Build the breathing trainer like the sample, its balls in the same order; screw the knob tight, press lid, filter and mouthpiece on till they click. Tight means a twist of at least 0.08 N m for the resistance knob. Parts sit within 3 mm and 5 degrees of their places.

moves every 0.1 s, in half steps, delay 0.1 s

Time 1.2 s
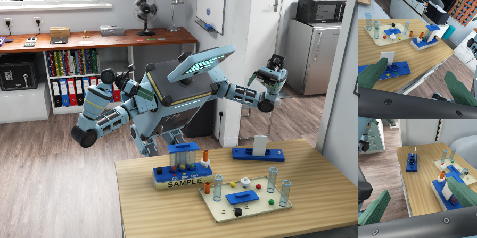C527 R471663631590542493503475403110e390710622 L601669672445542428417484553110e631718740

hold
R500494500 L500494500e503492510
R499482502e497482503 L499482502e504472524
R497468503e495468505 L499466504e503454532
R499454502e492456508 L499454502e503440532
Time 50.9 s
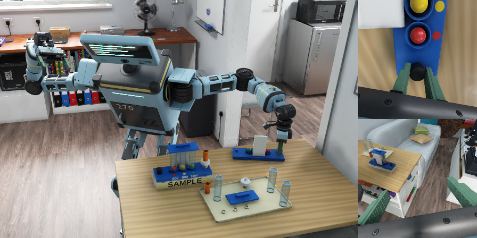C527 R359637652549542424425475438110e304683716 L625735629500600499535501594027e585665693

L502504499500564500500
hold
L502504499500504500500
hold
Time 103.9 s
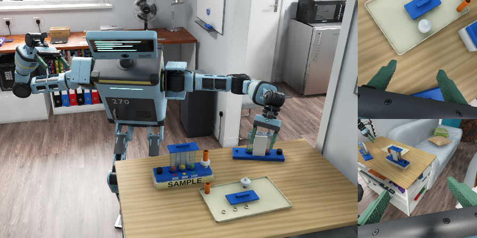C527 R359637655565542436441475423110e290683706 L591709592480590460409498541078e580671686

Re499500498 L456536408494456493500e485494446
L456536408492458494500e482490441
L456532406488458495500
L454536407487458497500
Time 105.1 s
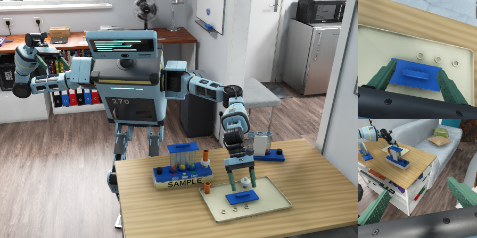C527 R359637655565542436441475423110e290683705 L568727545518579441404500471078e565673653

hold
hold
L500520500e498498499
L500538500
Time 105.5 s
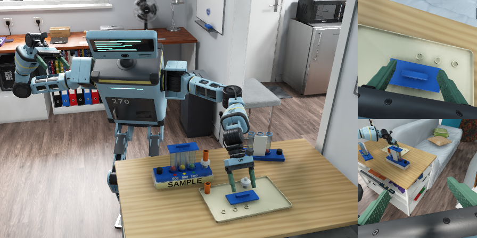C527 R359637656565542436441475423110e290683705 L568729545518579441404500471078e565673653

L500540500
L501532502
L501516502
hold
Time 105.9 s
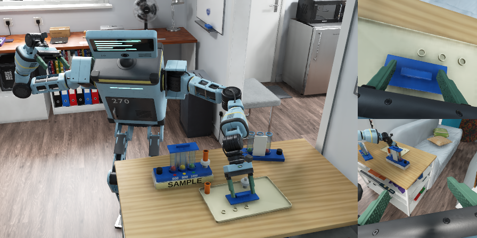C527 R359637655565542436441475423110e290683705 L568735545518579441404500471078e564675652

hold
L500500500500500500468
hold
hold
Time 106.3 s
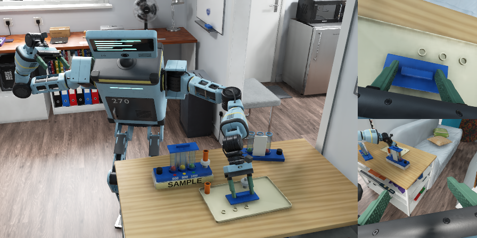C527 R359637655565542436441475423110e290683705 L568735545518579441404500471060e565675652

hold
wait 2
L500492500
L500480500
L502460501
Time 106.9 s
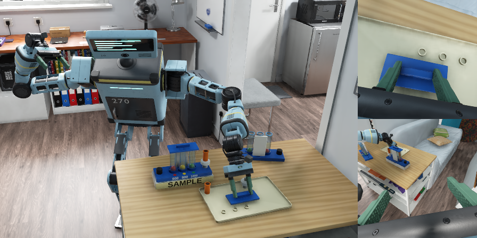C527 R359637655565542436441475423110e290683705 L568734545518579441404500471059e565675652

L505444511
L514438538500504500500
L528442565500510500500
L537454583501512502500
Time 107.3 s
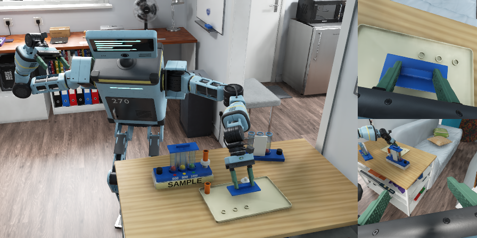C527 R359638655565542436441475423110e290683705 L570722550517578440404500473059e571671662

L539464591501514502500
L538470595500514500500
L538470595500514500500
L541470597501514502500
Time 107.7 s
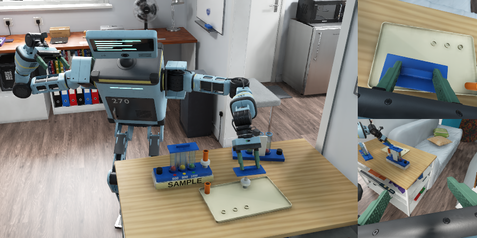C527 R359637655565542436441475423110e290683705 L578715567512578439402500481059e578671678

L540468595501514502500e516512597
L540468595500516500500e509518595
Re499496504 L541470597500516500500e504520590
L540468595500514500500e497518588
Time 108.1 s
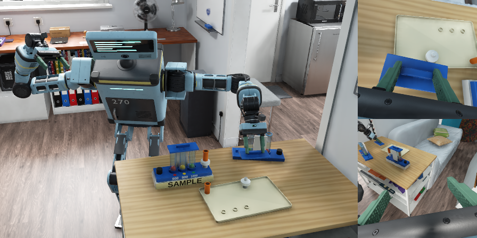C527 R359638655565542436441475423110e290683706 L586709588505578438400500492059e582673699

L537472591501514502500e494518576
L536476586502512501500e492516569
L530478573502510499500e491512552
L520482552500508500500e493510535
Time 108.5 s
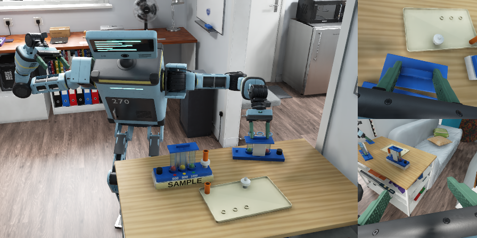C527 R359638655565542436441475423110e290683705 L594702609498578438400499502059e580677716

L515488531e495508520
L508496514500502500500
hold
hold
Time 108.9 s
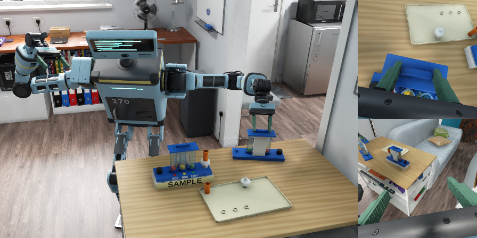C527 R359637656565542436441475423110e290683705 L597700617496578438400499506059e579679722

hold
L503504520
L507508542
L508510554500502500500
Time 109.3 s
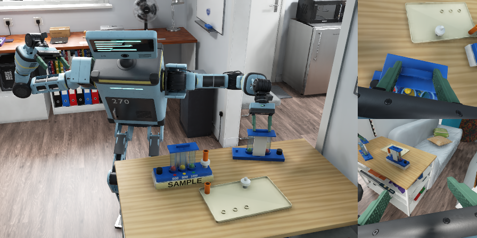C527 R359638655565542436441475423110e290683705 L598701620496578438400500506059e579679723

L507510548
L505514532
L502518516e493512514
L502520506
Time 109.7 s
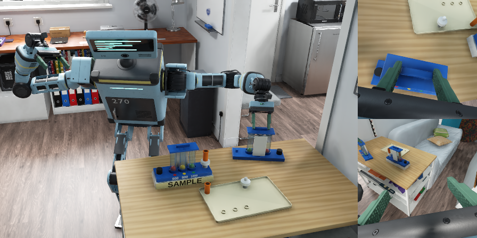C527 R359637656565542436441475423110e290683705 L599703628496578438400500507059e576681732

L501516502
L500510500
hold
L500506500
hold
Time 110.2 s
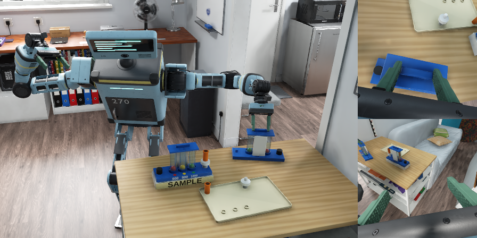C527 R359637656565542436441475423110e290683706 L599705629496578438400500507059e576682733

hold
L500512500502500499500
L500518500
L500524500504500501500
L501528502
L501530502
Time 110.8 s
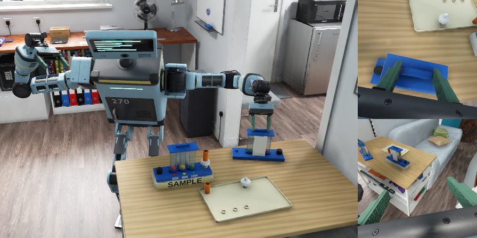C527 R358638656565542436441475423110e290683705 L599706629496578438400500507059e576682733

L500532500506500500500
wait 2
L500520500504500501500
L500508500502500501500
L500498500
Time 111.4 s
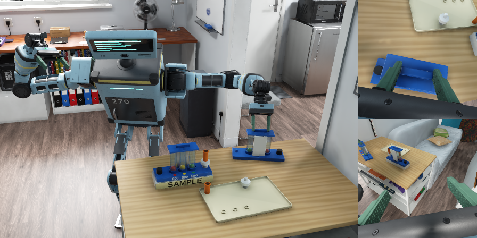C527 R359638656565542436441475423110e290683706 L599706629496578438400500507059e576681733

L500490500500500500500e501506496
L500488500e501506496
hold
hold
